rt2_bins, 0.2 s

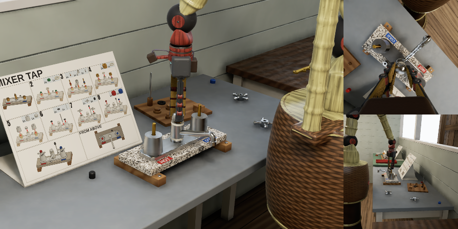R 380 278 149, -2 0 -100, -84 55 1, 31. Base. Camera -808 1242 810, 72 -57 -40, -61 -80 4

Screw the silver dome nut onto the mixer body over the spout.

0 128 128 128 128 128 127 175 128 128 128
